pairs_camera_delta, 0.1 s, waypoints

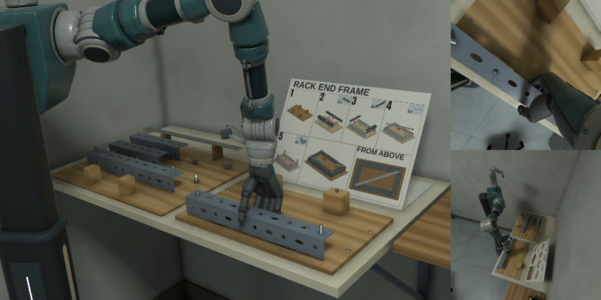R 49 162 1288, -37 89 -25, 51 42 75, 23, tips 15 27 124, 22 65 125, 5 66 125, -12 62 121, -27 70 109. Base. Camera 633, -7 -94 -34

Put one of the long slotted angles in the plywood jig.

position x=+0 y=-8 z=-1 rotation rx=-1.6 ry=+0.0 rz=+1.3 grip=+30 thumb thumb_x=+0 thumb_y=-16 thumb_z=+0 index index_x=-1 index_y=+15 index_z=+0 middle middle_x=+0 middle_y=+15 middle_z=+0 ring ring_x=+0 ring_y=+13 ring_z=+1 little little_x=+0 little_y=+13 little_z=+0 | base forward=+0 left=+0 turn_left=+0.0
